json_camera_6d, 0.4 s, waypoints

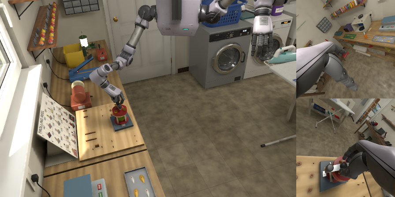R -202 20 1603, 7 81 59, 96 11 -27, 30, tips 15 24 124, 22 69 125, 5 69 125, -11 41 66, -27 38 59. L 480 -228 1093, 7 81 59, 24 -59 77, 96, tips 15 12 123, 26 -105 124, 5 -106 125, -16 -106 122, -40 -102 103. Base. Camera 1127, -7 -81 -59
{"right": {"position": [-0.202, 0.020, 1.603], "rotation": [0.286, -0.581, 0.762, 0.955, 0.114, -0.272], "gripper": 0.030, "thumb": [0.015, 0.024, 0.124], "index": [0.022, 0.069, 0.125], "middle": [0.005, 0.069, 0.125], "ring": [-0.011, 0.041, 0.066], "little": [-0.027, 0.038, 0.059]}, "left": {"position": [0.480, -0.228, 1.093], "rotation": [-0.967, -0.088, 0.237, 0.243, -0.585, 0.774], "gripper": 0.096, "thumb": [0.015, 0.012, 0.123], "index": [0.026, -0.105, 0.124], "middle": [0.005, -0.106, 0.125], "ring": [-0.016, -0.106, 0.122], "little": [-0.040, -0.102, 0.103]}, "base": [0.000, 0.000, 0.000]}

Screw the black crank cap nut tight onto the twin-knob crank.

{"right": {"position": [-0.202, 0.023, 1.605], "rotation": [0.325, -0.576, 0.750, 0.943, 0.137, -0.303], "gripper": 0.017, "thumb": [0.015, 0.029, 0.124], "index": [0.022, 0.062, 0.125], "middle": [0.005, 0.060, 0.125], "ring": [-0.012, 0.041, 0.066], "little": [-0.027, 0.038, 0.059]}, "left": {"position": [0.480, -0.228, 1.093], "rotation": [-0.967, -0.088, 0.237, 0.243, -0.585, 0.774], "gripper": 0.096, "thumb": [0.015, 0.012, 0.123], "index": [0.026, -0.105, 0.124], "middle": [0.005, -0.106, 0.125], "ring": [-0.016, -0.106, 0.122], "little": [-0.040, -0.102, 0.103]}, "base": [0.000, 0.000, 0.000]}
